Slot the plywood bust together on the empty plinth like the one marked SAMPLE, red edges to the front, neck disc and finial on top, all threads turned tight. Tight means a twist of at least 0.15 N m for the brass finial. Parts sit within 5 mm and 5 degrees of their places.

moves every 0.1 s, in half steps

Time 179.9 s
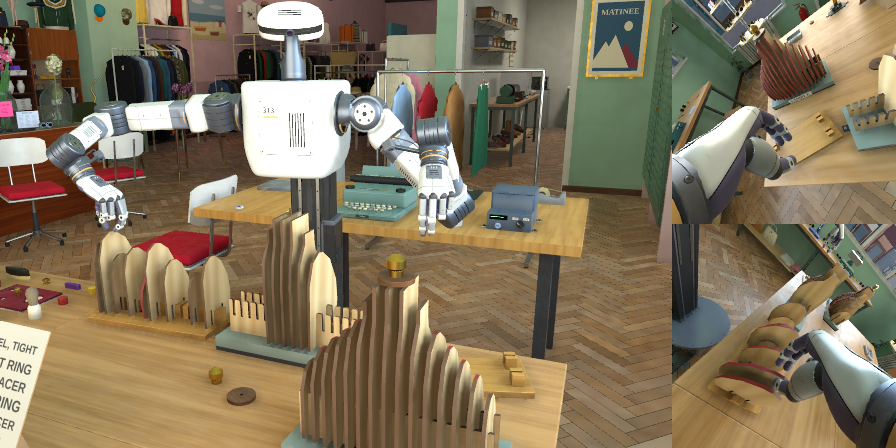C515 R351607626500600500595500468018t515531624i523563626m506564625r490540567l478539560e330543710 L547593562500600500512500599023t515472624i523434626m506434625r490460566l479461559e576600641

R500534500
R500520500
R500508500
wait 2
Rt500503500i499498500m499498500
hold
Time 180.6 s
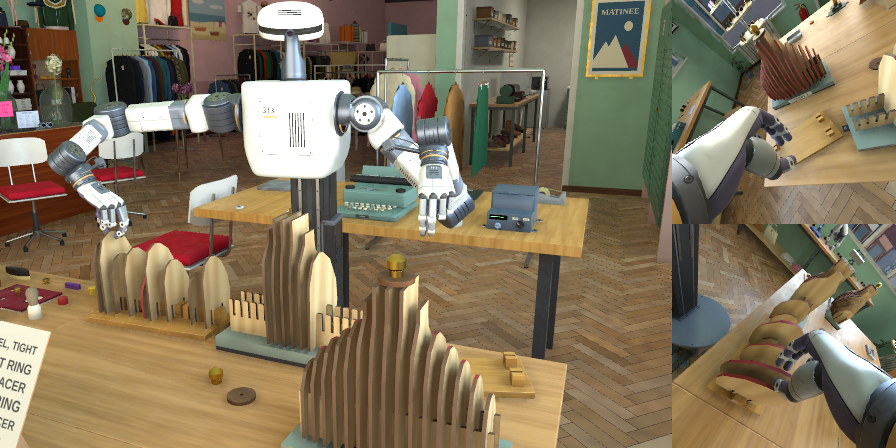C515 R351611626500600500595500468017t515531624i523563626m506563625r490540567l478539560e330544709 L547593562500600500512500599023t515472624i523434626m506434625r490460566l479461559e576600641

Rt500503500i499498500m499498500
Rt500504500i499498500m499497500
Rt500505500i499498500
Rt501505499i499497499m499497499
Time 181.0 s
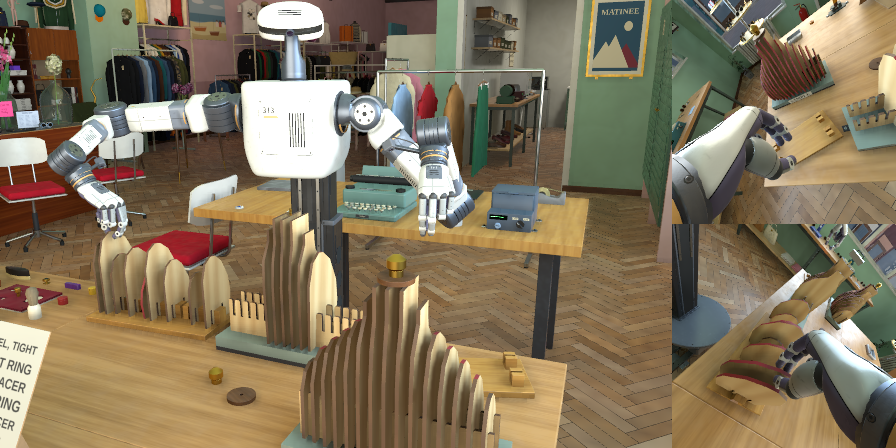C515 R351611626500600500595500468009t515536625i522560626m504560625r490540567l478539560e330544709 L547593562500600500512500599023t515472624i523434626m506434625r490460566l479461559e576600641

Rt501506499i499497499m499497499
Rt501506499i500497499m500497499
Rm500497499
Rt500507498
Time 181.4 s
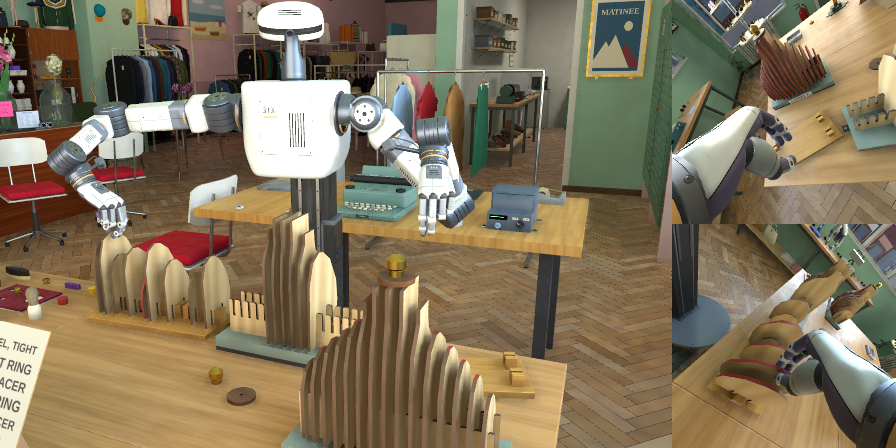C515 R351611626500600500595500468003t516540624i522558625m504558624r490540567l478539560e330544709 L547593562500600500512500599023t515472624i523434626m506434625r490460566l479461559e576600641

Rt500508498i500498500m500497499
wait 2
R500496500t499507498m501496499
R500488500t499506497
R500474500
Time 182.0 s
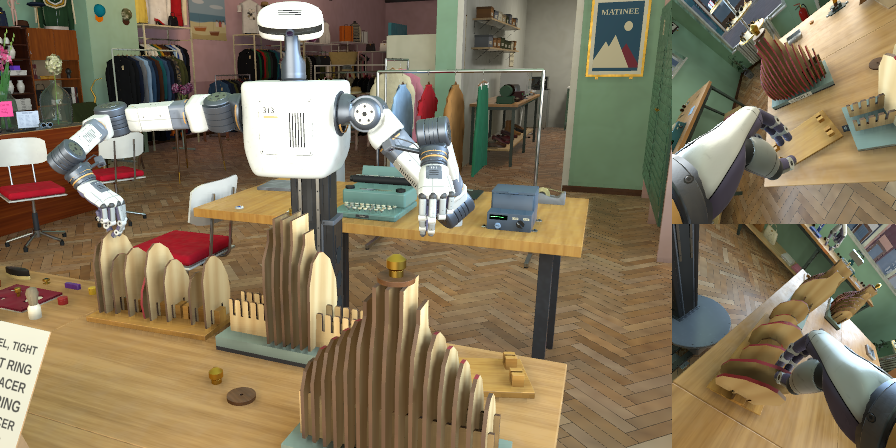C515 R351609626500600500595500468002t515541624i522559626m504558625r490540567l478539560e330544710 L547593562500600500512500599023t515472624i523434626m506434625r490460566l479461559e576600641

R500458500
R500442500
R500430500
R500420498
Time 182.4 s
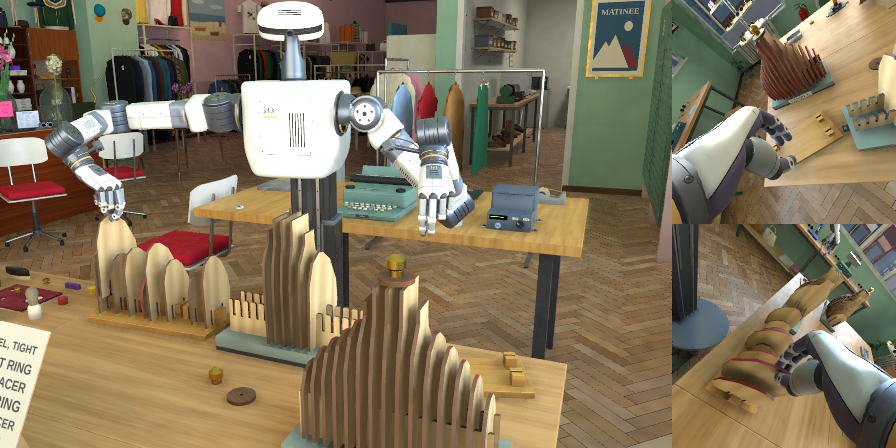C515 R351597626500600499595500468002t515541624i522559626m505557625r490540567l478539560e330542711 L547593562500600500512500599023t515472624i523434626m506434625r490460566l479461559e576600641

R500412498
R500406496
R502406496
R506408494
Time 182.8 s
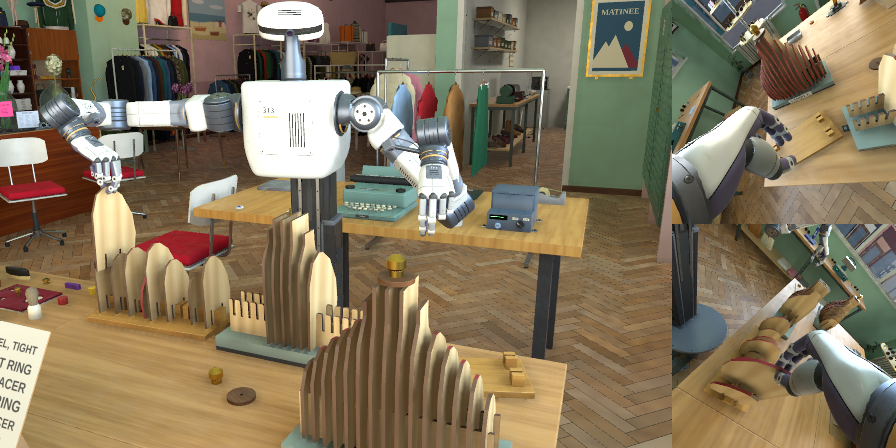C515 R351578626500600499595500468002t515541624i522559626m505557625r490540567l478539560e330541710 L547593562500600500512500599023t515472624i523434626m506434625r490460566l479461559e576600641

R512410492
R518416487e497488472 Le500500500
R526424485
R533430481
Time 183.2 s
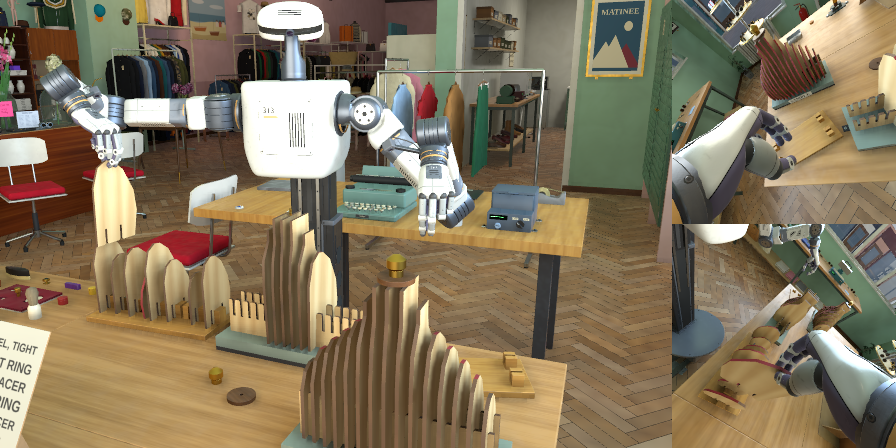C515 R355562623500600499595500468002t515541624i522559626m505557625r490540567l478539560e329539705 L547593562500600500512500599023t515472624i523434626m506434625r490460566l479461559e576600641

R541438477
R551448472
R559456470502500500500
R569464466
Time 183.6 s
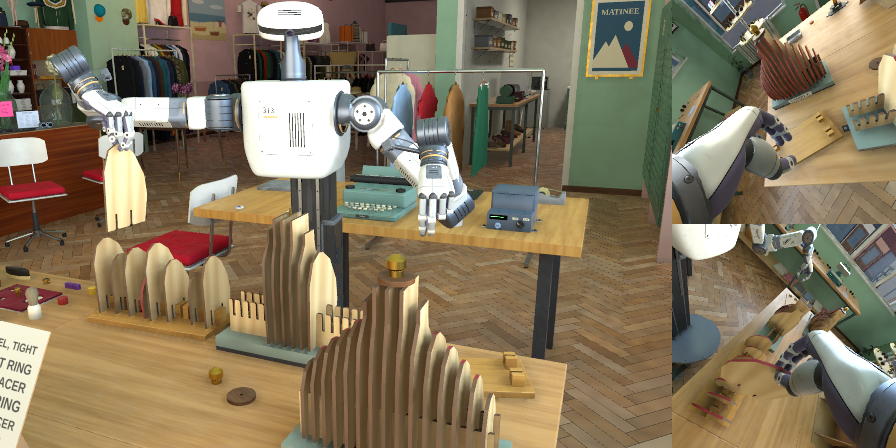C515 R366552618500600500595500468002t515541624i522559626m505557625r490540567l478539560e329537695 L547593562500600500512500599023t515472624i523434626m506434625r490460566l479461559e576600641

R577470462e506484438
R587478455500500498500e508482438
R593484453e512488430
R595494453e516490428
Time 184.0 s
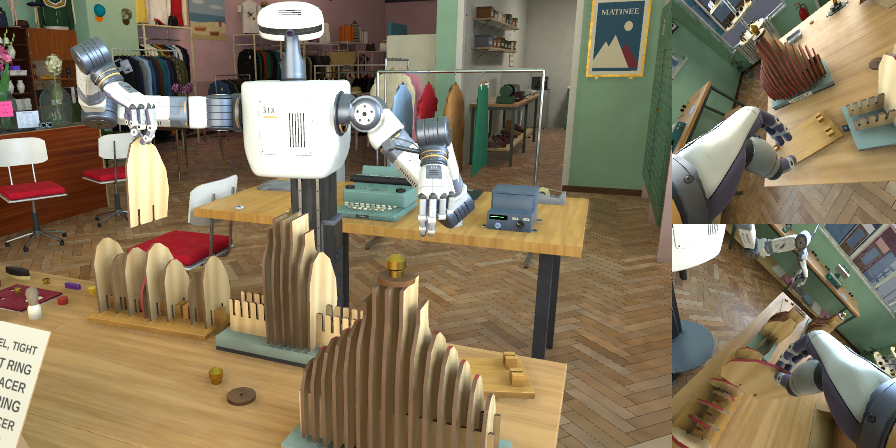C515 R384547609501600501595500468002t515541624i522559626m505557625r490540567l478539560e331534682 L547593562500600500512500599023t515472624i523434626m506434625r490460566l479461559e576600641

R597502453500500498500
R597510453
R595518453500500496500
R593526455
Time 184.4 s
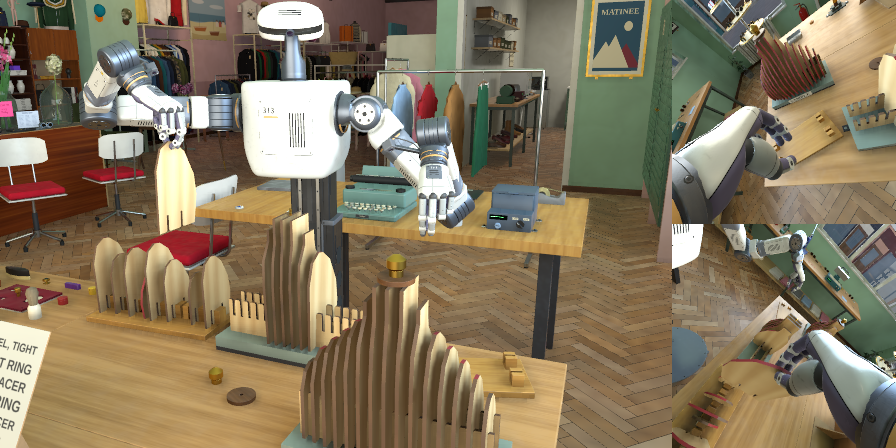C515 R403550599502600501595499468002t515541624i522559626m505557625r490540567l478539560e335534667 L547593562500600500512500599023t515472624i523434626m506434625r490460566l479461559e576600641

R591534455500500496500
R589542457e532510437
R587550457498502496500e532508443
R585554458498502494500
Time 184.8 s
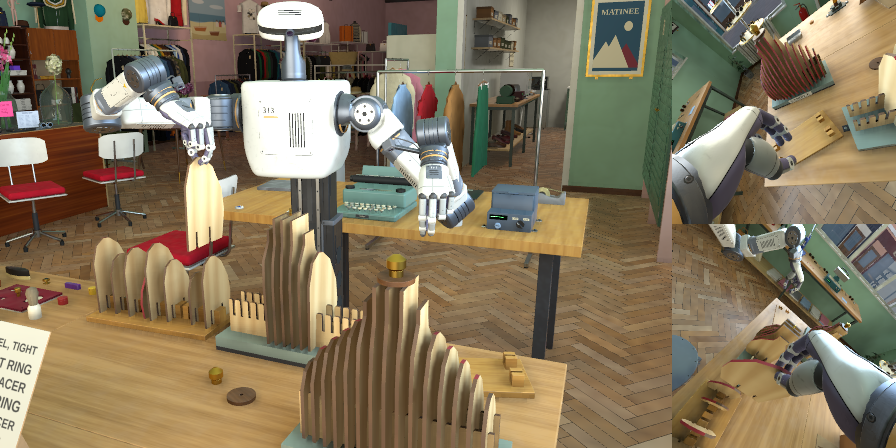C515 R421559590504600501595497468002t515541624i522559626m505557625r490540567l478539560e342535654 L547593562500600500512500599023t515472624i523434626m506434625r490460566l479461559e576600641

R585558460
R583562460498500494500
R581562462498500494500
R575556462498500492500e541524455
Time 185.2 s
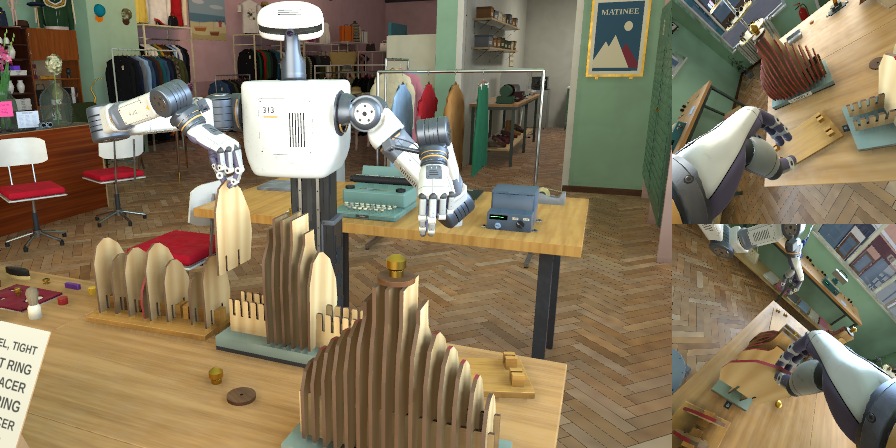C515 R438571582508600501594493468002t515541624i522559626m505557625r490540567l478539560e350541642 L547593562500600500512500599023t515472624i523434626m506434625r490460566l479461559e576599641

R569550464498500492500e541522459
R561544466496500492500
R555538470496500492500
R541528475496500492500
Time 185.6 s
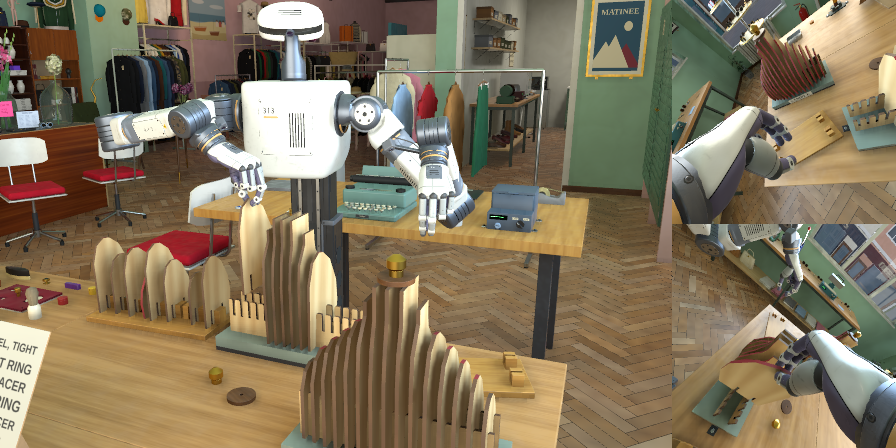C515 R451580576513599499594487468002t515541624i522559626m505557625r490540567l478539560e358546635 L547593562500600500512500599023t515472624i523434626m506434625r490460566l479461559e576600641

R533522481498500494500
R522514487498500494500
R512508494
hold
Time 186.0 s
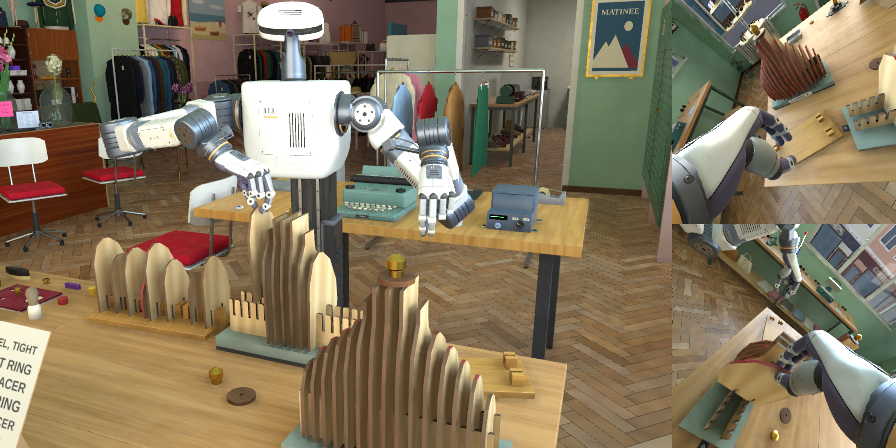C515 R455582573516599498594484468002t515541624i522559626m505557625r490540567l478539560e362549632 L547593562500600500512500599023t515472624i523434626m506434625r490460566l479461559e576600641

hold
R500500500
hold
hold
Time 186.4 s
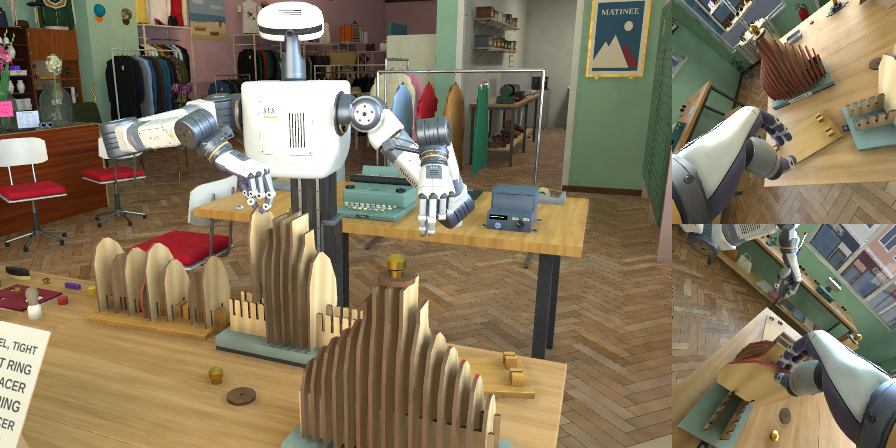C515 R455583573516599498594484468002t515541624i522559626m505557625r490540567l478539560e362549632 L547593562500600500512500599023t515472624i523434626m506434625r490460566l479461559e576600641

hold
hold
R502500498500500498500
R504502498498500496500
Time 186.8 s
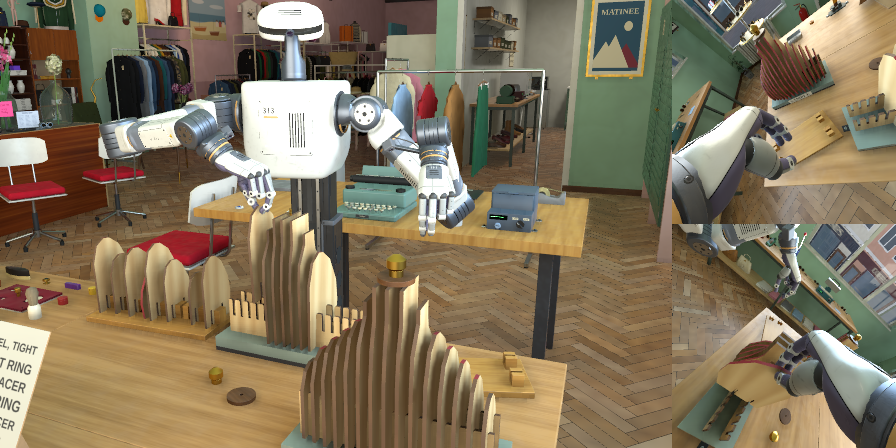C515 R455583573517599498593483468002t515541624i522559626m505557625r490540567l478539560e362550632 L547593562500600500512500599023t515472624i523434626m506434625r490460566l479461559e576600641

R504504498498500494500
R504506498
R504504496498500496500
R504504496498500496500
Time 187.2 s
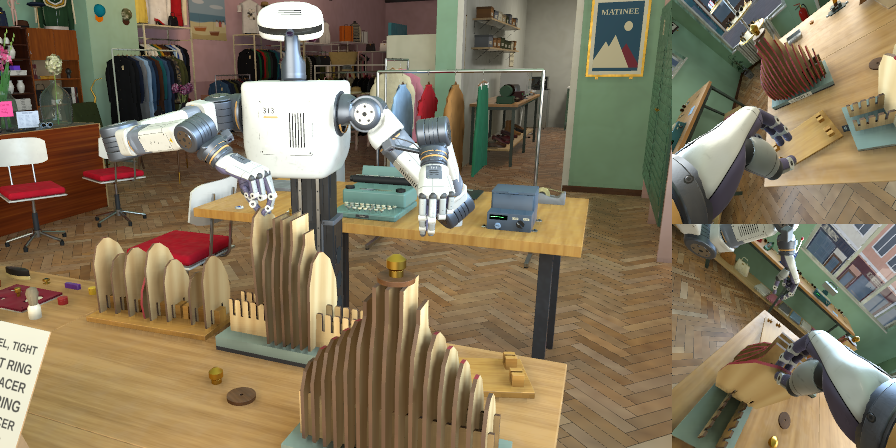C515 R456584572520598496593480469002t515541624i522559626m505557625r490540567l478539560e362552632 L547593562500600500512500599023t515472624i523434626m506434625r490460566l479461559e576600641

hold
R500502500500500498500
hold
hold
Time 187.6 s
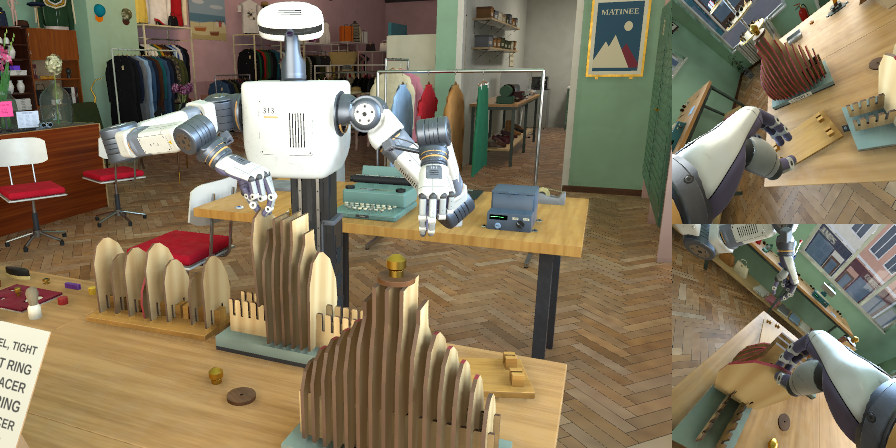C515 R456584572521598496593479469002t515541624i522559626m505557625r490540567l478539560e362553633 L547593562500600500512500599023t515472624i523434626m506434625r490460566l479461559e576600641

hold
hold
hold
hold
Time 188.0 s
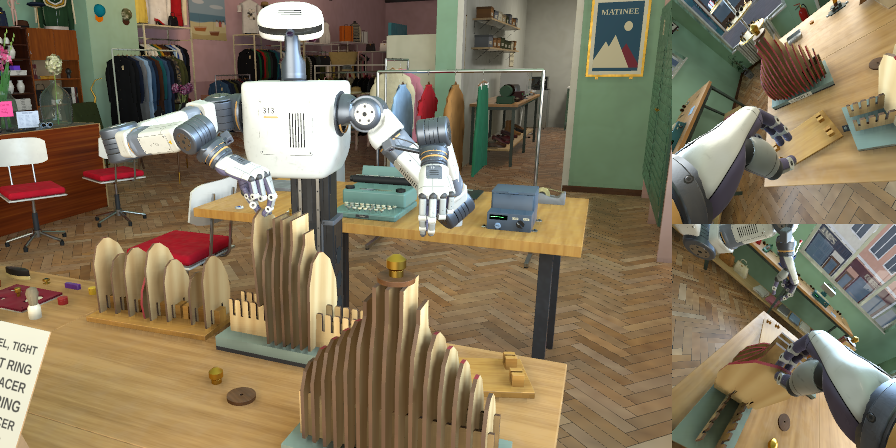C515 R456584572521598496593479469002t515541624i522559626m505557625r490540567l478539560e362553633 L547593562500600500512500599023t515472624i523434626m506434625r490460566l479461559e576600641

R500500500500500498500
hold
R500500500500500496500
R500498500498500496500
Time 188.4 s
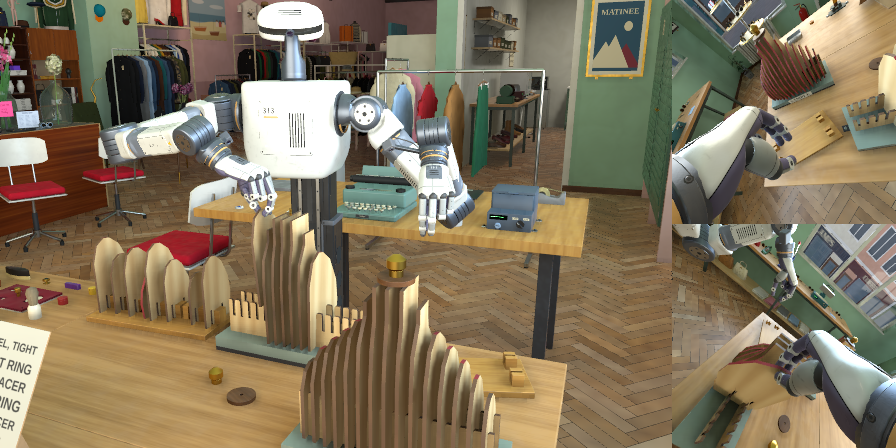C515 R456584572523597496592477469002t515541624i522559626m505557625r490540567l478539560e362553633 L547593562500600500512500599023t515472624i523434626m506434625r490460566l479461559e576600641

R500500500498500496500
hold
R500500500500500496500
hold
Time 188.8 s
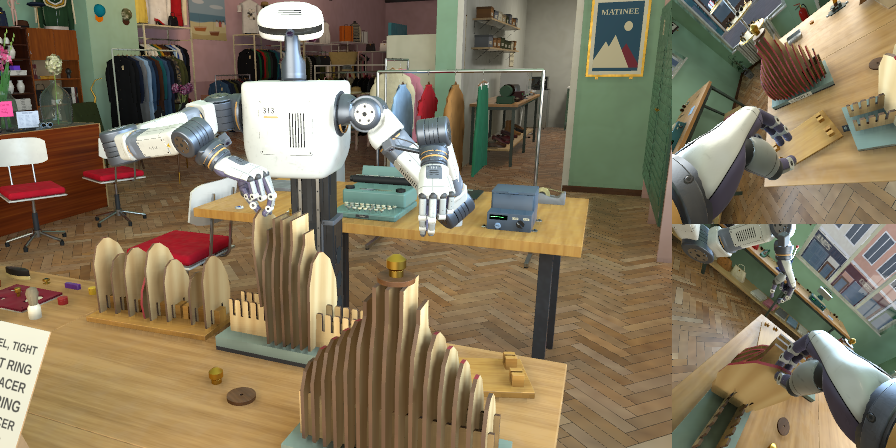C515 R456584572525597495592474469002t515541624i522559626m505557625r490540567l478539560e361554634 L547593562500600500512500599023t515472624i523434626m506434625r490460566l479461559e576600641

hold
hold
hold
hold
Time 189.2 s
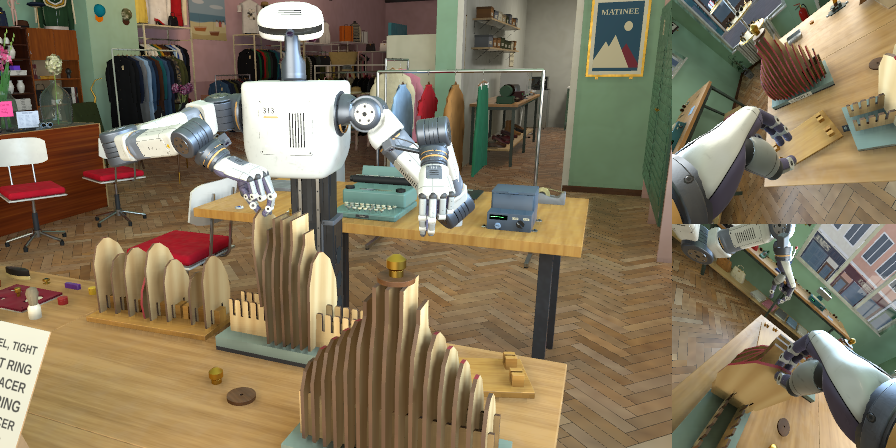C515 R456584572525597495592474469002t515541624i522559626m505557625r490540567l478539560e361555634 L547593562500600500512500599023t515472624i523434626m506434625r490460566l479461559e576600641

hold
hold
R500500500
R496504500
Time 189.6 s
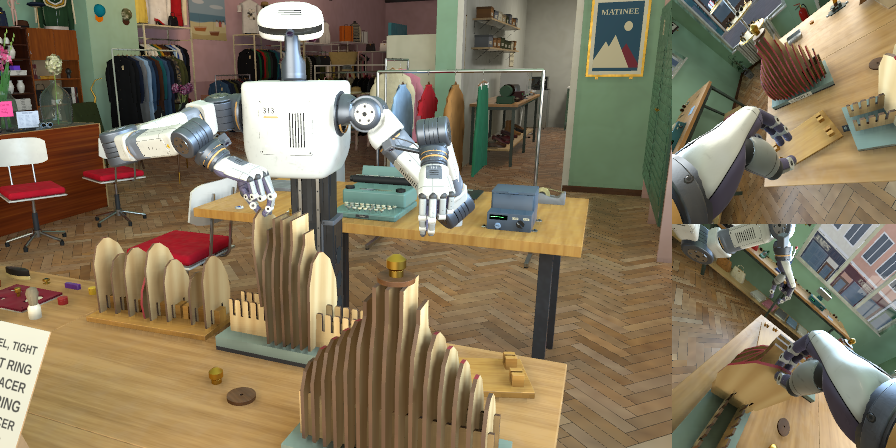C515 R456584572525597495592474469002t515541624i522559626m505557625r490540567l478539560e361555634 L547593562500600500512500599023t515472624i523434626m506434625r490460566l479461559e576600641

R494508500
R494510502
R498510502
R500512500
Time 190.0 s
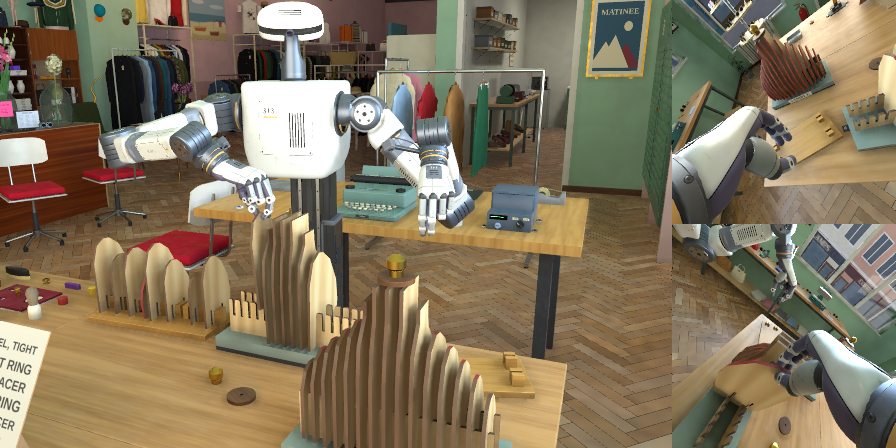C515 R455586572525597495592474469002t515541624i522559626m505557625r490540567l478539560e361556635 L547593562500600500512500599023t515472624i523434626m506434625r490460566l479461559e576600641

R500512500
R500512500
R500512500
R498512500
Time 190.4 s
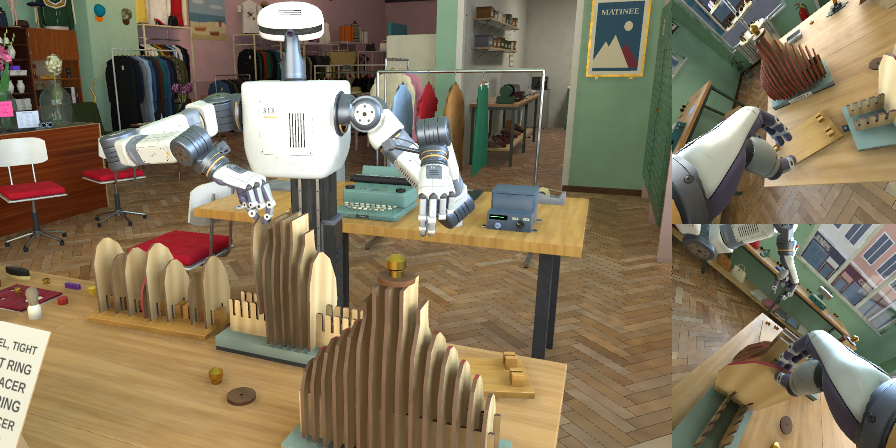C515 R455589572525597495592474469002t515541624i522559626m505557625r490540567l478539560e361557635 L547593562500600500512500599023t515472624i523434626m506434625r490460566l479461559e576600641

R498512502
R498512502
R500512500
R500512500e498500502
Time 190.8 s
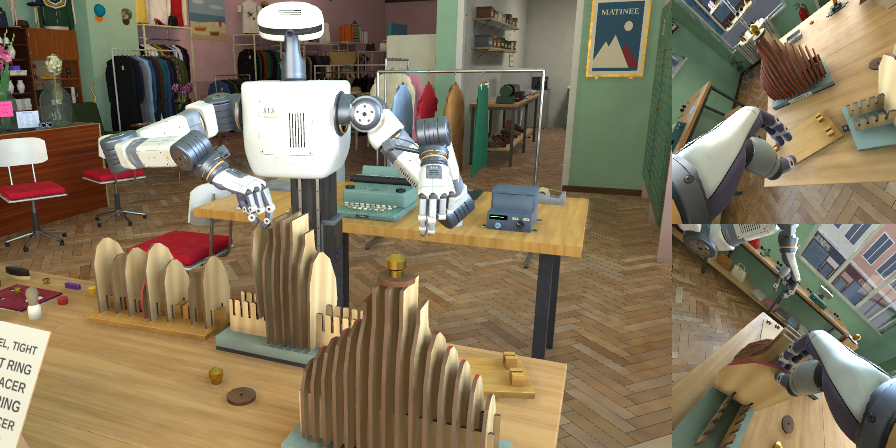C515 R455591572526597495591474469002t515541624i522559626m505557625r490540567l478539560e361559635 L547593562500600500512500599023t515472624i523434626m506434625r490460566l479461559e576600641

R500512500
R498510500
R498510500
R500512500
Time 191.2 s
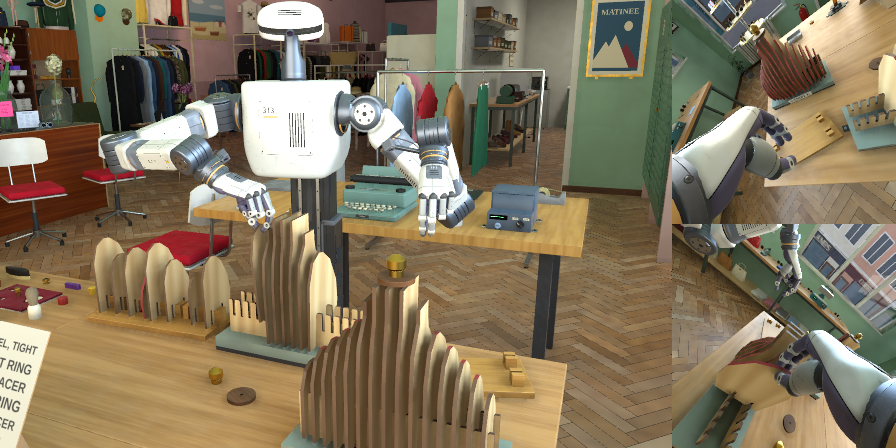C515 R455594572525597495592474469002t515541624i522559626m505557625r490540567l478539560e361559636 L547593562500600500512500599023t515472624i523434626m506434625r490460566l479461559e576600641

R500512500
R500512500
R500512500
R500512500
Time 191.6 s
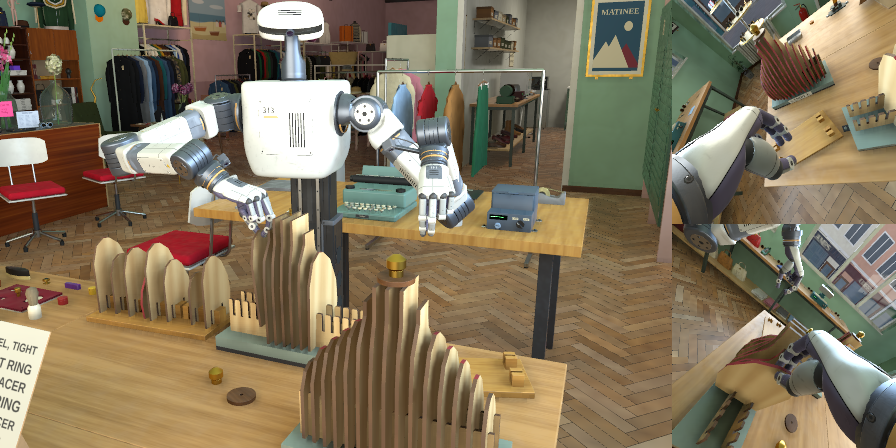C515 R455596572526597495592474469002t515541624i522559626m505557625r490540567l478539560e361561636 L547593562500600500512500599023t515472624i523434626m506434625r490460566l479461559e576600641

R500508500
hold
hold
hold
R500502500498500496500
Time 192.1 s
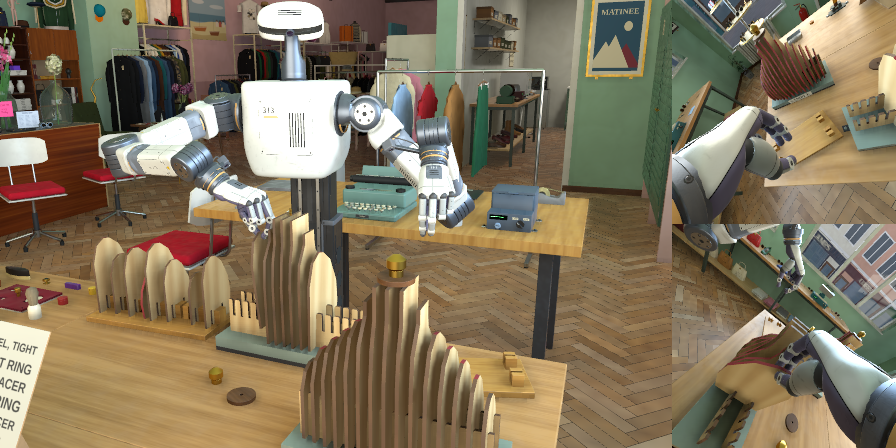C515 R455597572526597495592474469002t515541624i522559626m505557625r490540567l478539560e361561636 L547593562500600500512500599023t515472624i523434626m506434625r490460566l479461559e576600641

R502504500496500490500
R502506502493500482500
R504508502491500476500
R504510502489500472500
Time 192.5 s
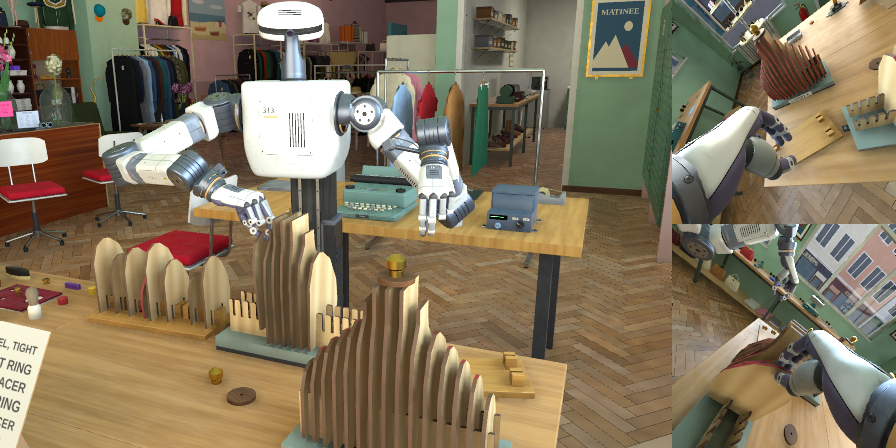C515 R456599572538592490587461471002t515541623i522559626m505558625r490540567l478539560e360567639 L547593562500600500512500599023t515472624i523434626m506434625r490460566l479461559e576600641

R504510500489500470500
R502510500489500474500
R502512500493502482500
R502514500496502490500
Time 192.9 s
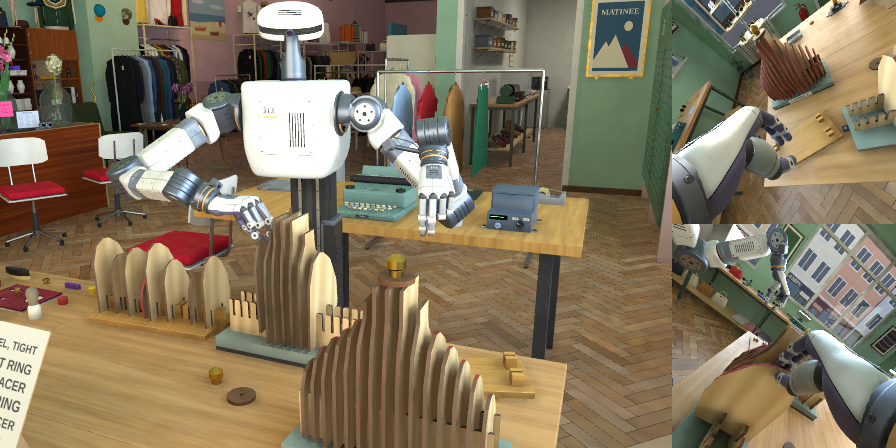C515 R457600572551585485580447473003t515541623i522560626m505558626r490540567l478539560e360578645 L547593562500600500512500599023t515472624i523434626m506434625r490460566l479461559e576600641

R502512500t499504499
R502512500e502504502
R500512500t499503500m500496498e502502500
R500512500e502504500
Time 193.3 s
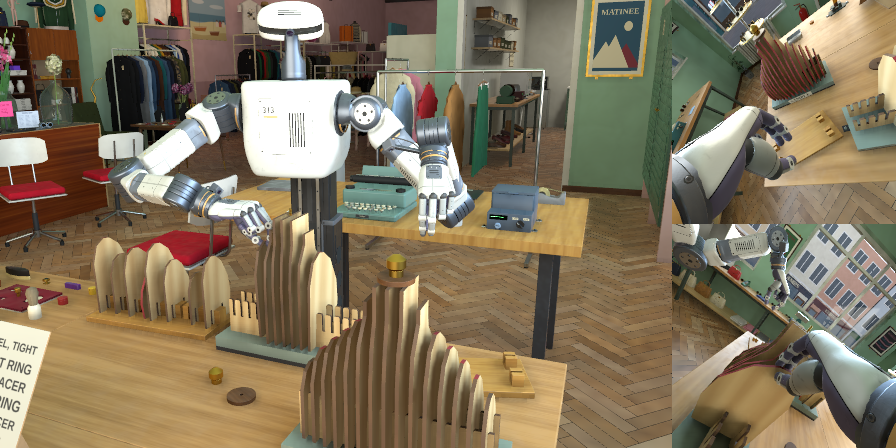C515 R457603572552584484580446473004t515540624i522560626m505558626r490540567l478539560e361580646 L547593562500600500512500599023t515472624i523434626m506434625r490460566l479461559e576599641

R500512500500498498500t498505499e502508502
R500512500e504506502
R500512500e504506502
R500510502e502506502
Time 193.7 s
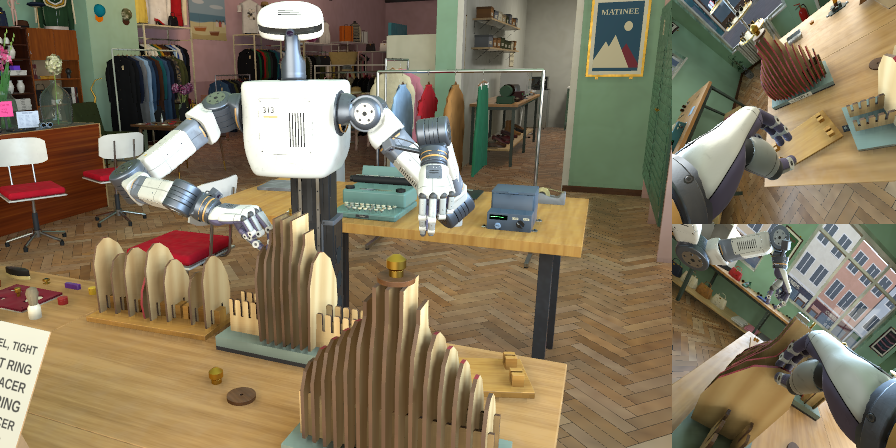C515 R457605572553584485579445474004t515540624i522560626m504558626r490540567l478539560e361581647 L547593562500600500512500599023t515472624i523434626m506434625r490460566l479461559e576599641

R500508502e502506502
R500504500e500502502
Re502502500
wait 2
Rt499502499i500498499m500498499
R498502500t500499500i500501500m500501500
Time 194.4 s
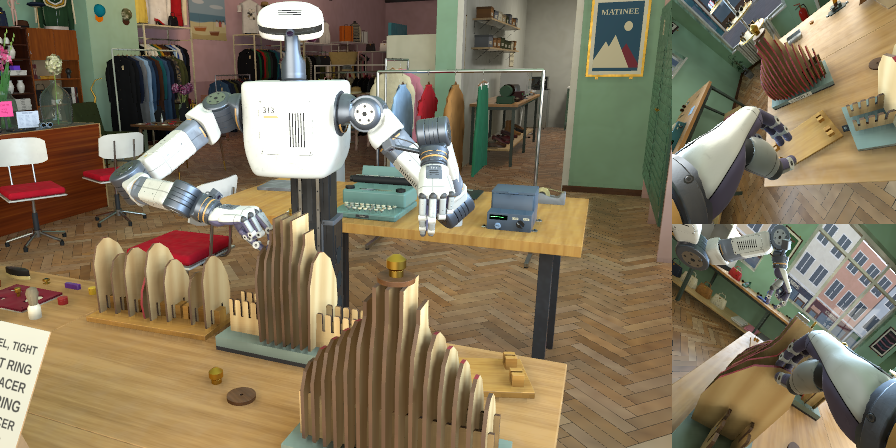C515 R457606572553583484579445474004t515541624i522561626m504559626r490540567l478539560e361581647 L547593562500600500512500599023t515472624i523434626m506434625r490460566l479461559e576600641

R498496500t500497500i500502500m500502500
R498484502t500496500i499503500m500504500
R498468502m500503500
R498454500i500501500
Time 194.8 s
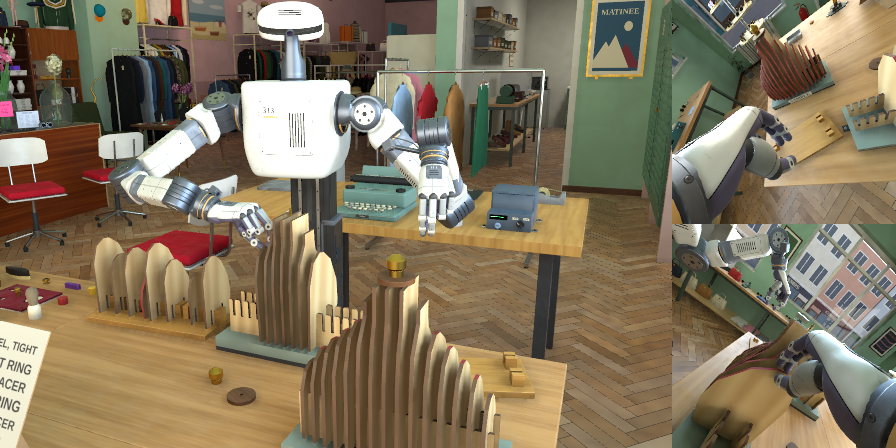C515 R457603572553584485579445474011t515537624i521564626m504562626r490540567l478539560e360580647 L547593562500600500512500599023t515472624i523434626m506434625r490460566l479461559e576600641

R500442500500500502500i500498500
R500434500t500497500i501497500m501498500
R502434500502500506500i501497499m501497499
R502442500502500510500i502498499e489446478
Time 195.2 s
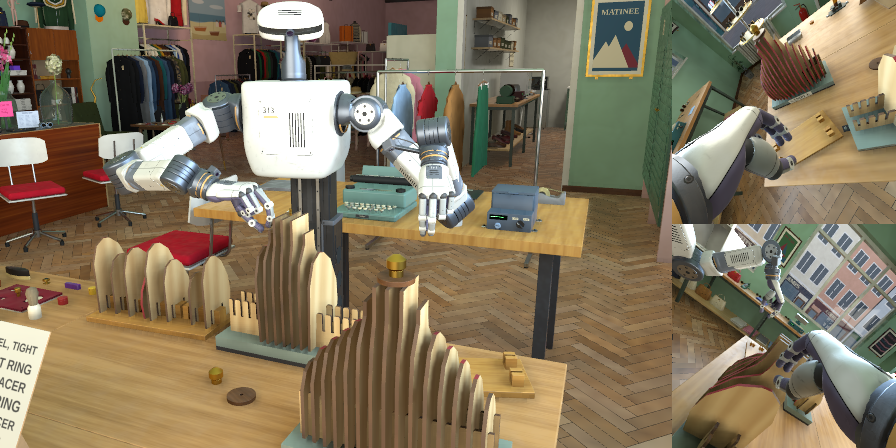C515 R457591572551585485580447473012t514535624i522561626m505561626r490540567l478539560e358573644 L547593562500600500512500599023t515472624i523434626m506434625r490460566l479461559e576600641

R504448502504500516500e493434472
R506452500507500522500m501500500
R508444498509500530500
R508432498511500536500
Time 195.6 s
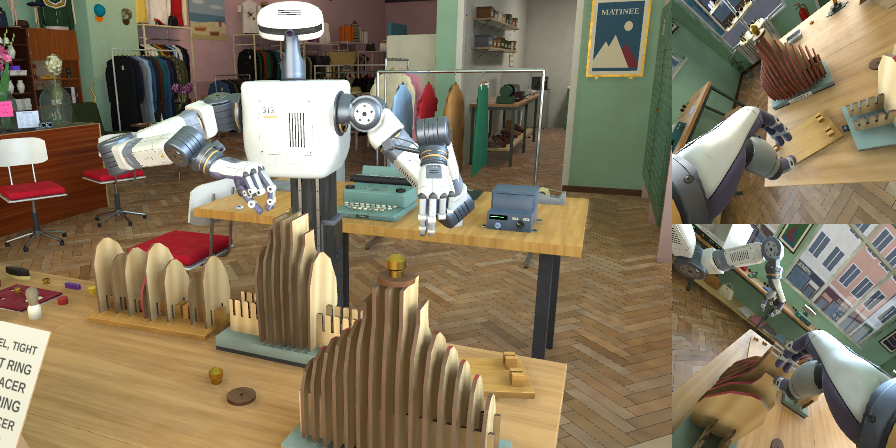C515 R457580573538592489587460471011t514534624i523560625m506560625r490540567l478539560e358559638 L547593562500600500512500599023t515472624i523434626m506434625r490460566l479461559e576600641

R508420496511502538500
R508418496511502538500e541390455
R508424496511500536500e545398463
R508436496509500532500e549410469
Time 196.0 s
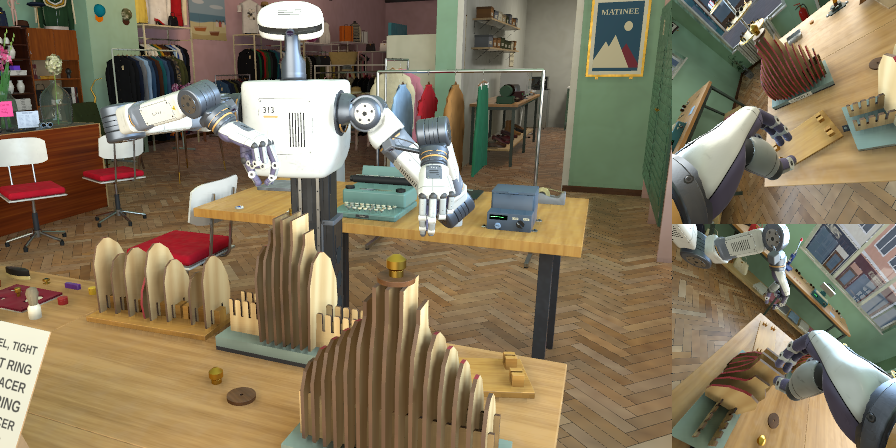C515 R458565572513599496594486469011t514534624i524560625m506560625r490540567l478539560e365538629 L547593562500600500512500599023t515472624i523434626m506434625r490460566l479461559e576599641

R506454498507500526500e539440479
R504472500505500518500e528462487
R500484500504500510500
R500496500
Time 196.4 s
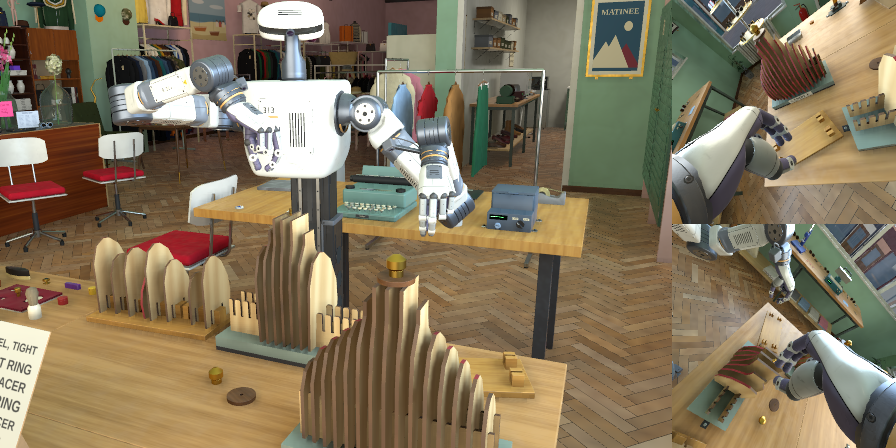C515 R458558572500600500595500468011t514534624i524560625m506560625r490540567l478539560e372528626 L547593562500600500512500599023t515472624i523434626m506434625r490460566l479461559e576599641

hold
hold
hold
B500500506
B500500520
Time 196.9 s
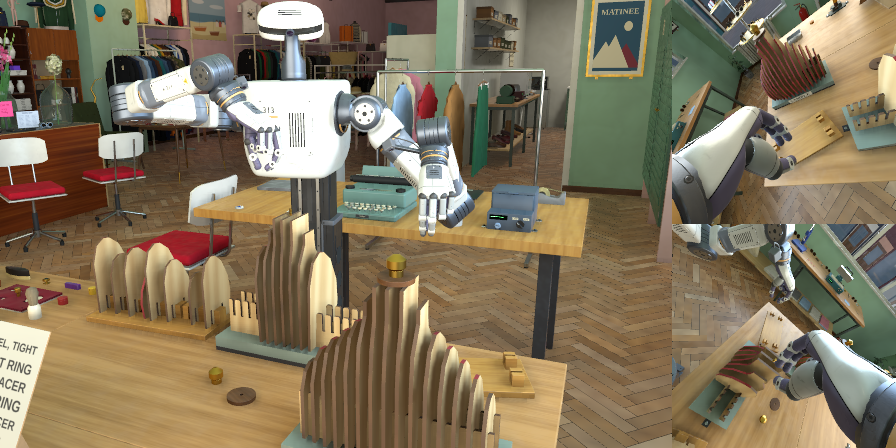C515 R459558572499600500595501469011t514534624i524560625m506560625r490540567l478539560e372528625 L547593563500600500511500599023t515472624i523434626m506434625r490460566l479461559e577600642

R500500500 B500500539
B500500553
B500500559
B500500554
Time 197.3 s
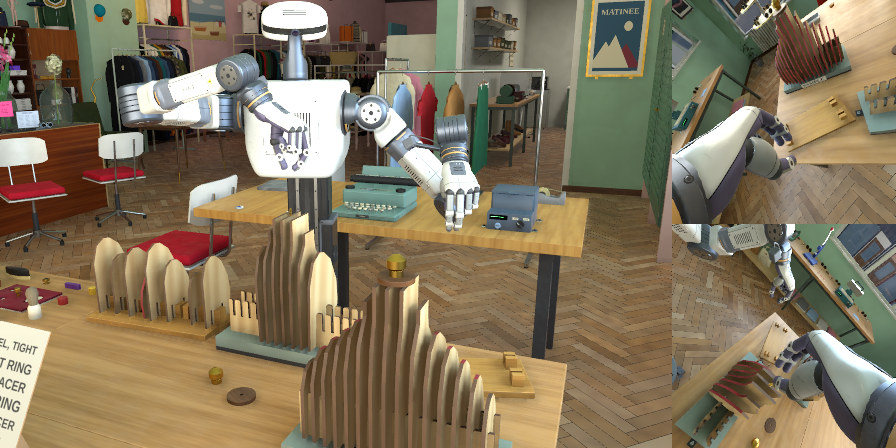C515 R476558571499600500598501482011t514534624i524560625m506560625r490540567l478539560e383528612 L565593574500600500498500600023t515472624i523434626m506434625r490460566l479461559e583600656

B500500540
B500500521
hold
hold
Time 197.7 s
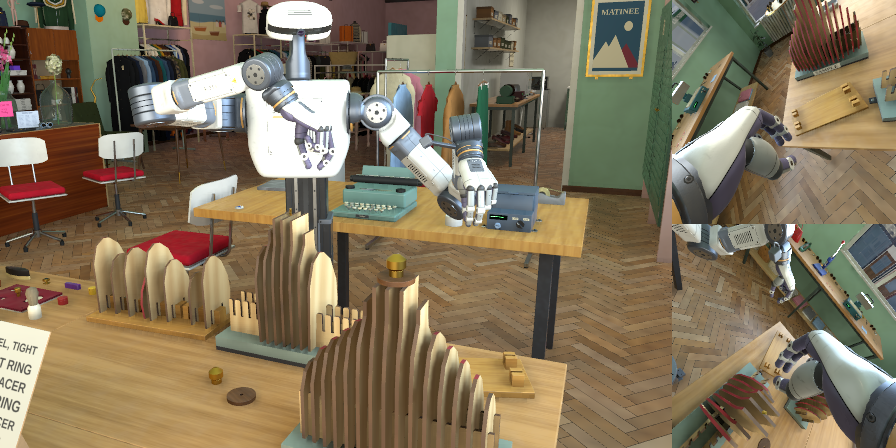C515 R486558572499600500599501489011t514534624i524560625m506560625r490540567l478539560e390528606 L574593581500600500490500600023t515472624i523434626m506434625r490460566l479461559e586600665

hold
hold
hold
R491504504t501496500i500503500m500503500
